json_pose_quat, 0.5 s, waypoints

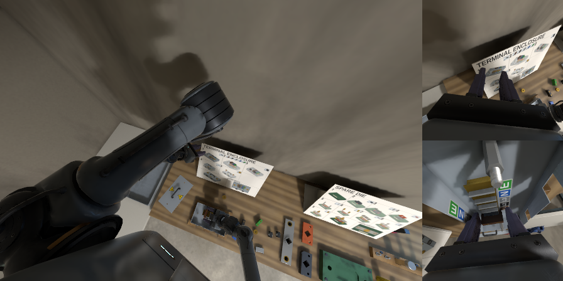R 162 28 25, -17 61 -77, -96 -26 0, 55. L 396 231 337, 61 -25 -75, -36 -93 1, 32. Base. Camera 210 35 1018, 35 24 -90, 57 -82 0
{"right": {"position": [0.162, 0.028, 0.025], "rotation": [0.204, -0.749, 0.571, 0.268], "gripper": 0.055}, "left": {"position": [0.396, 0.231, 0.337], "rotation": [0.070, 0.920, -0.170, 0.347], "gripper": 0.032}, "base": [0.000, 0.000, 0.000]}

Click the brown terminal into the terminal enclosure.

{"right": {"position": [0.175, 0.000, 0.061], "rotation": [0.152, -0.766, 0.591, 0.203], "gripper": 0.049}, "left": {"rotation": [0.071, 0.920, -0.171, 0.347]}}
